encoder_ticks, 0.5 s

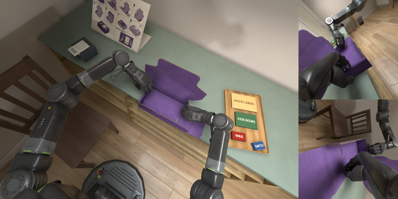R joints 81 24 -50 50 99 -81 -115, 680 -137 833, 50 27 -82, -50 87 -1, 0, tips 15 40 125, 21 54 125, 4 54 125, -12 54 121, -28 52 110. L joints 96 29 -74 54 117 -78 -65, 634 140 885, 2 -12 -99, -5 99 -12, 30, tips 15 -24 124, 21 -71 126, 4 -67 124, -13 -69 122, -27 -72 109. Torso joints 172. Base. Camera 319 -62 1602, 37 18 -91, 54 -84 5
2972,2320,1484,2619,3174,1129,745,0,15,40,125,21,54,125,4,54,125,-12,54,121,-28,52,110,3136,2383,1211,2662,3384,1157,1307,30,15,-24,124,21,-71,126,4,-67,124,-13,-69,122,-27,-72,109,172,0,0,2048

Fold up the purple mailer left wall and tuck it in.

2928,2377,1491,2760,3156,1177,855,0,19,61,117,20,43,121,5,50,123,-12,50,120,-27,50,109,3137,2350,1208,2599,3384,1107,1246,34,15,-24,124,21,-70,126,3,-77,130,-13,-69,122,-27,-72,109,171,0,0,2048
